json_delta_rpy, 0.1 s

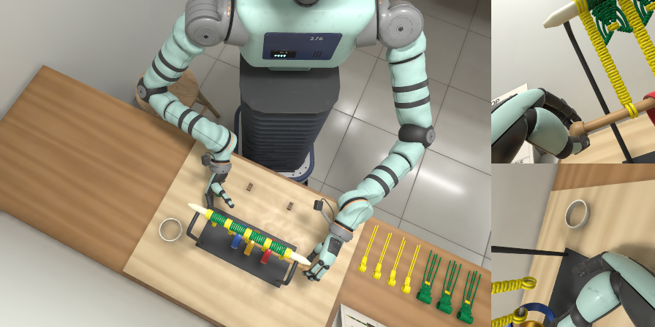R 488 -203 898, 92 39 -3, 22 -57 -79, 81, tips 13 -11 103, 17 87 105, 3 90 105. L 642 29 937, 43 -53 -73, -81 12 -57, 17, tips 12 -25 104, 17 -55 105, 3 -55 105. Base. Camera 659 -131 1895, -30 -1 -95, -1 100 0

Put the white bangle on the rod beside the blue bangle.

{"right": {"position": {"x": 1.7, "y": -9.5, "z": -1.6}, "rotation": {"roll": -3.6, "pitch": 1.5, "yaw": -0.2}}, "left": {"grip": 0.03}}
